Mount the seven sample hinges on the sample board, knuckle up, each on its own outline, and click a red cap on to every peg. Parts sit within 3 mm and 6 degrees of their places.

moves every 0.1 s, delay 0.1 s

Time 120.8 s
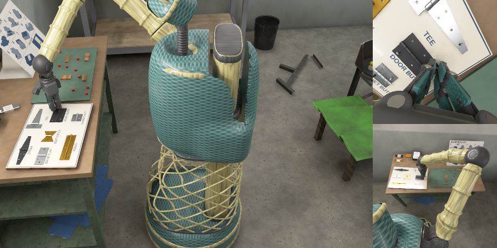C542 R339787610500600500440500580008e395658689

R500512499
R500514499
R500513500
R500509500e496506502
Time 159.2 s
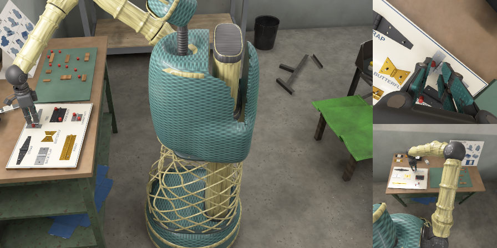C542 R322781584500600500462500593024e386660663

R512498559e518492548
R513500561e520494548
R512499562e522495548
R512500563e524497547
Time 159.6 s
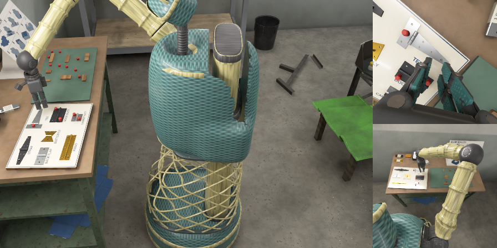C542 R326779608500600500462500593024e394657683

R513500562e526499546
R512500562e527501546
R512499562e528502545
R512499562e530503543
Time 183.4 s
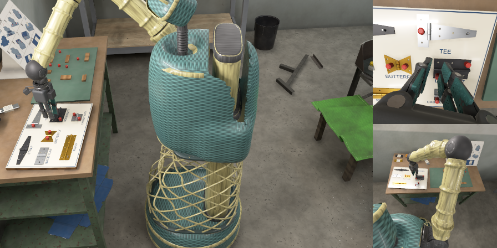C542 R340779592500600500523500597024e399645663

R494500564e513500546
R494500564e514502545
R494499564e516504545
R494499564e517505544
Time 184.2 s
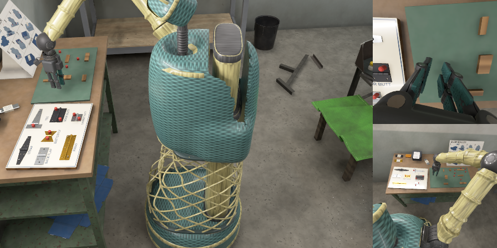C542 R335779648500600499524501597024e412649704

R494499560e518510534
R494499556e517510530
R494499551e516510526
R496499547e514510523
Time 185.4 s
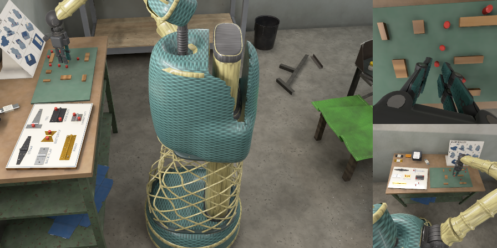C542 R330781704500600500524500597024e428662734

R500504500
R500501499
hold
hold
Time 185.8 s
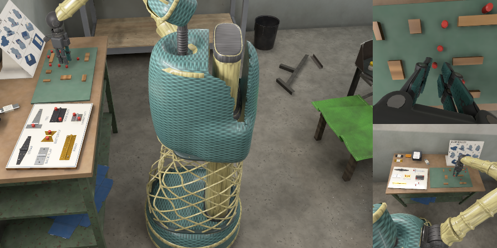C542 R329782705500600500524500597024e427662734

hold
hold
R500507500500500500496
R500514500
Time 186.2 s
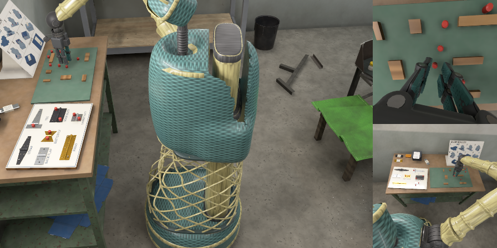C542 R329783704500600500524500597024e427662734

R500516500
R500513500500500500494
R500508499e498506503
R500504499e499504503
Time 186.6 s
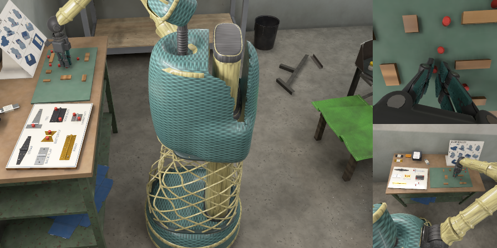C542 R329789705501600500524500597014e425664734

hold
R500501499
R500500499500500500495
hold
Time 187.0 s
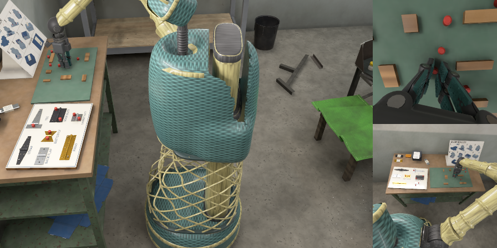C542 R329790704500600500524500597011e424665734

R501500500500500501495
R501500500500500501495
R500500499500500500495
hold
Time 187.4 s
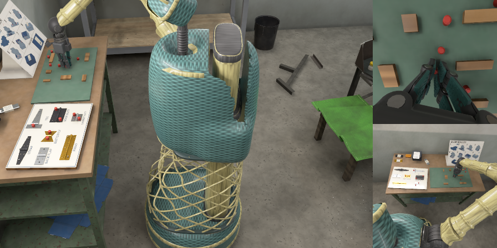C542 R329790705500600500524500597009e425665734

hold
hold
R501490500
R501480497
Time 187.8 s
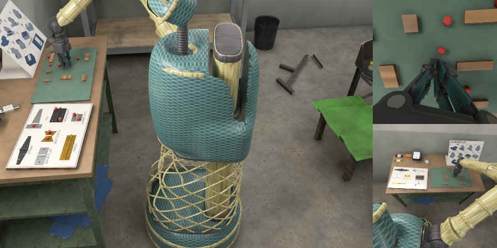C542 R329790704500600500524500597008e424665734

R504474484
R507474469e505483488
R511483453e499482482
R514492442e492482476
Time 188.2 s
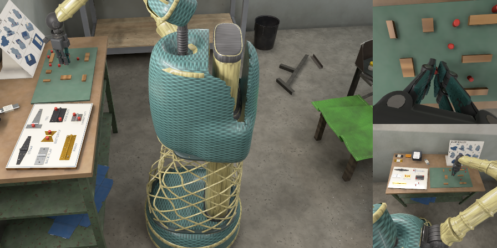C542 R331779695499600500524500597008e427659731

R515498437e487483471
R515500436e486484469
R516500436e485485467
R515500437e485486465
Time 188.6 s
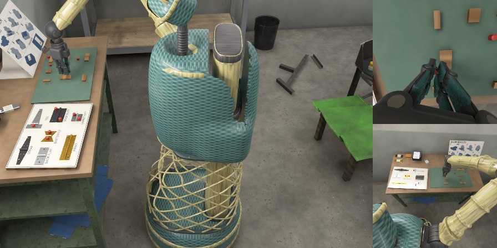C542 R338779668500600501524499597008e423651719

R515500437e484487463
R515500436e484488462
R515500436e484489459
R515501436e485490458
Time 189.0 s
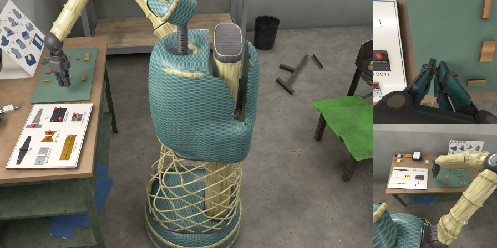C542 R345778641500600501524499597008e416644702

R515501436e486492457
R515500437e487493455
R515499437e488494455
R515500437e489496454
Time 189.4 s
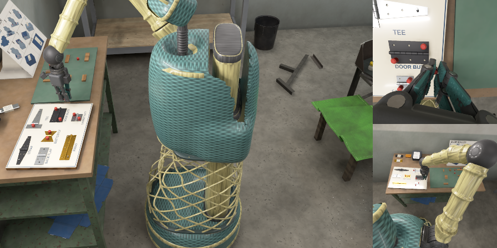C542 R352779613500600501524499597008e410640681

R514500439e491498456
R513500443e492499458
R511500448e494500462
R511500453e495502465
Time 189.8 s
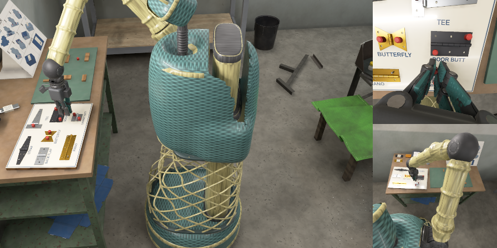C542 R358779588500600501524499597008e407638661

R510500458
R508500463
R508502467
R506503472
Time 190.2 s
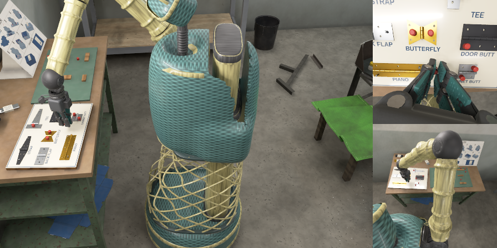C542 R362779570500600500524500597008e406638646

R505505479e495506485
R504507486e494506490
R502508493
R500507497
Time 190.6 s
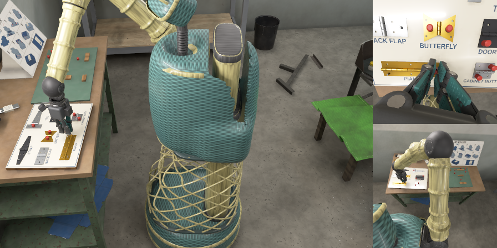C542 R364782562500600500524500597008e404640638

R500505499
hold
hold
hold
R500502500
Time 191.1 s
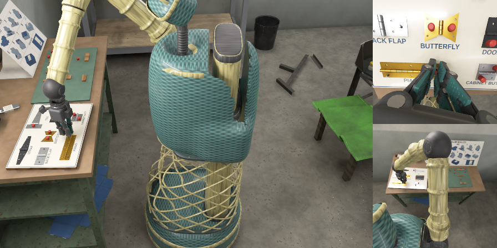C542 R364783561500600500524500597008e403641636

R500505500
R500506500
R500506500
R500504500
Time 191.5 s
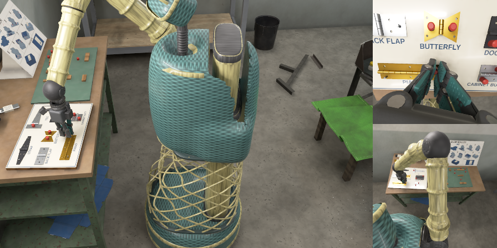C542 R364785561500600500524500597008e403641635

R500502500
hold
hold
R500504500
R500509500
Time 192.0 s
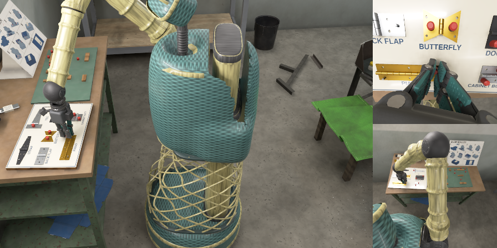C542 R364786562500600500524500597008e402642635

R500511500
R500513500
R500514500
hold
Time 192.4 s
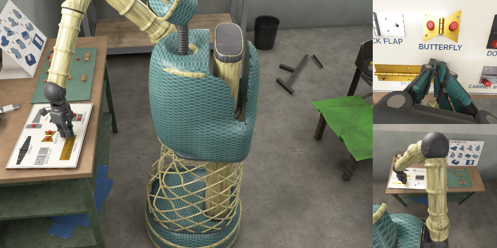C542 R364787562499600500524501597008e402642634

R500509500
R500504500
R500500500
R500498500
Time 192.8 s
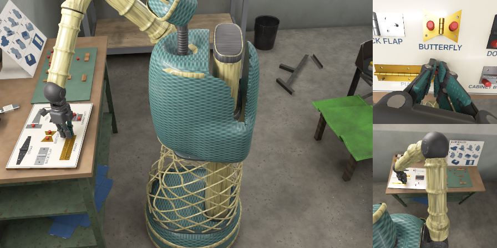C542 R364787562500600500524500597008e402642634

R500497500
hold
hold
R500497500500500500512
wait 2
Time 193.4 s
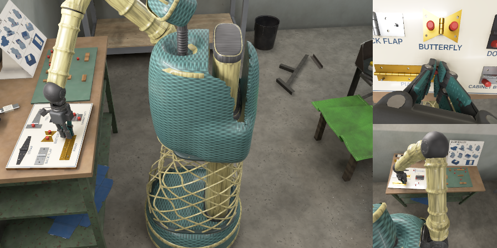C542 R364787562500600500524500597008e402642634

hold
hold
hold
hold
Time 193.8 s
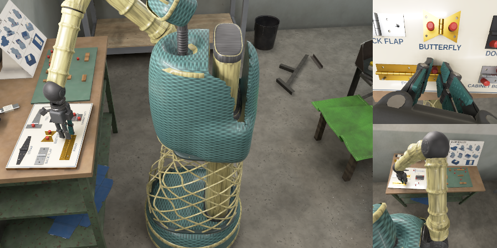C542 R364786562500600500524500597020e402642634

R500491502500500500504e501498508
R499483506e504495516
R494482522
R488488539
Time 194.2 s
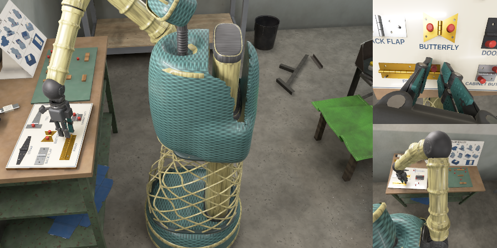C542 R364783563500600500524500597024e403640638

R483493552e502498544
R481497559e501501549
R481499562e502503549
R481500562e504504548
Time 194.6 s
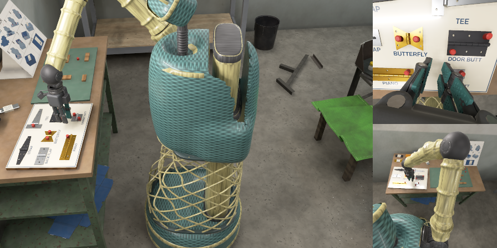C542 R357779584500600499524501597024e405639657

R480500562501500500500e506505547
R480500563e508506545
R481500563e509507545
R481499562e510509544
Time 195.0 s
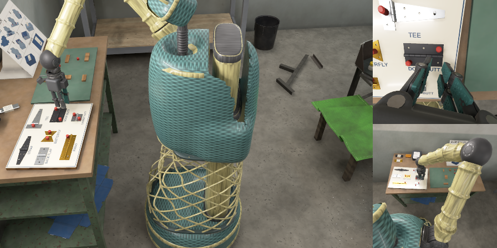C542 R348779611500600499524501597024e407641678

R480499562e510510542
R480499562e511511540
R480499562e511512539
R480499562e511514537
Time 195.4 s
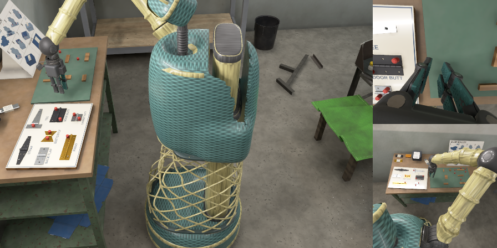C542 R340779639500600499524501597024e412646699

R480500562e511514535
R480500561e511515532
R481499558e510515529
R482499555e509514525
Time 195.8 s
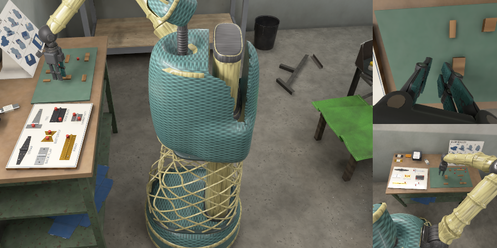C542 R332779666500600499524501597024e417653715

R483498550e507513521
R485499546e506513519
R486499541
R488500536
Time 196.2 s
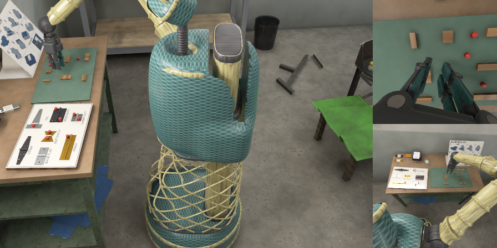C542 R324779688500600499524500597024e420660726

R490500531
R492501527
R493502521e501509509
R495504515
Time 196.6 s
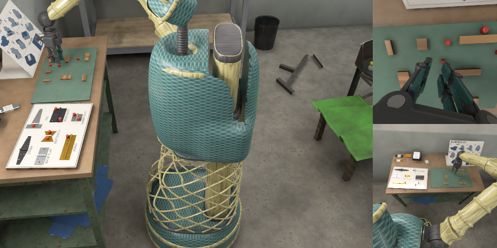C542 R320780703500600500524500597024e421664730

R497506508
R499507502
hold
hold
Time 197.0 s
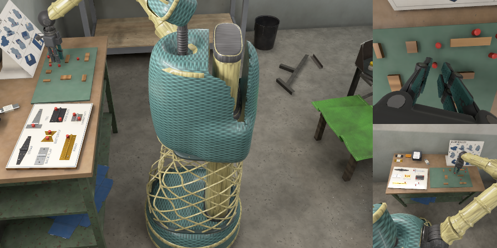C542 R318782707500600500524500597024e420667732

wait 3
R500499499
hold
hold
R500507499500500500496
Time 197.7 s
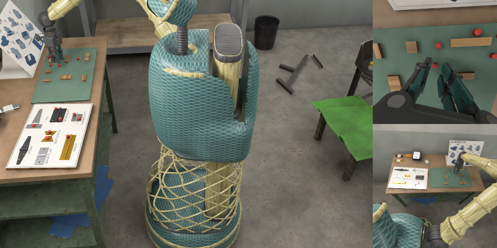C542 R318782707500600500524500597024e420666732

R500513499
R500516499
R500513499500500500494
R501509499
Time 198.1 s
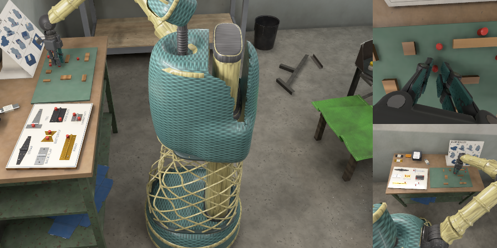C542 R318788707500600500524500597017e418668732

R500504500
R500501500
hold
R500500499500500500495
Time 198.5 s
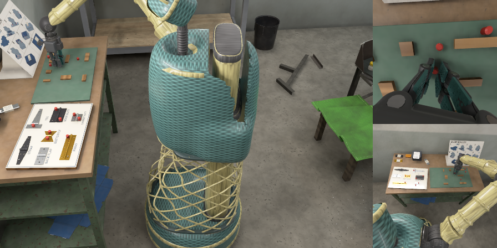C542 R318790707500600500524500597014e417669732

hold
R500500499500500500495
R500500500500500500495
R501500500500500500495
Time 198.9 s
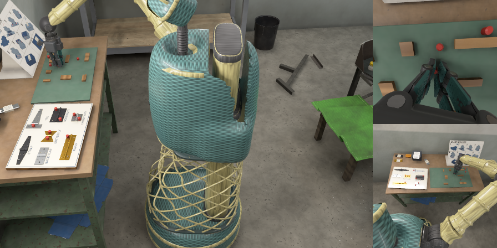C542 R318790707500600500524500597009e417669732

hold
R500500499
hold
hold
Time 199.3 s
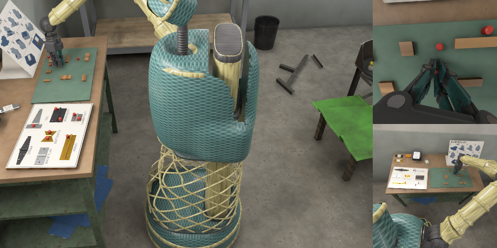C542 R318790707500600500524500597008e417669732

R500491500e505499503
R500481497
R501474485500504500500
R501475469500508500500
